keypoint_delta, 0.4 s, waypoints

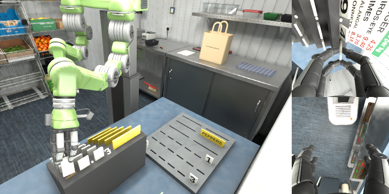R -457 515 911, 0 100 0, 83 0 -56, 126, tips 18 -74 147, 18 74 147, -18 74 147, -18 -74 147. L -229 429 340, 0 87 -50, 64 -39 -67, 0, tips 19 8 146, 18 -7 147, -18 -5 145, -18 5 145. Base. Camera 678, 2 52 85, 100 -4 0

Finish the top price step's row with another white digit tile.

R501500500499500500499500500 L502505500500503502494505509t500482491i500527485m500523487r500477487 B500500501
